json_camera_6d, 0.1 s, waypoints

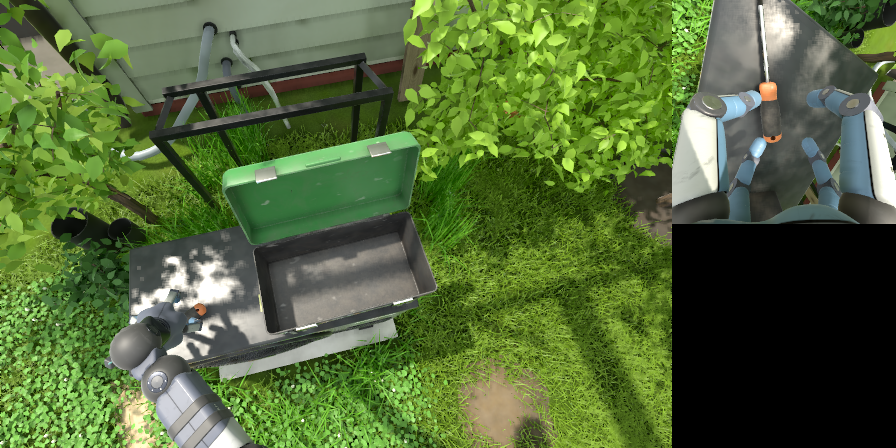R -389 226 752, -27 12 96, 15 -98 16, 75, tips 0 -46 147, 46 0 147, 0 46 147, -45 0 146. Base. Camera 1397, 0 -36 -93
{"arm": {"position": [-0.389, 0.226, 0.752], "rotation": [-0.950, -0.188, -0.247, 0.151, -0.975, 0.162], "gripper": 0.075, "thumb": [0.000, -0.046, 0.147], "index": [0.046, 0.000, 0.147], "middle": [0.000, 0.046, 0.147], "ring": [-0.045, 0.000, 0.146]}, "base": [0.000, 0.000, 0.000]}

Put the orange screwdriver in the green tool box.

{"arm": {"position": [-0.386, 0.228, 0.752], "rotation": [-0.951, -0.188, -0.246, 0.150, -0.975, 0.163], "gripper": 0.075, "thumb": [0.000, -0.046, 0.147], "index": [0.046, 0.000, 0.146], "middle": [0.000, 0.046, 0.147], "ring": [-0.045, 0.000, 0.146]}, "base": [0.000, 0.000, 0.000]}
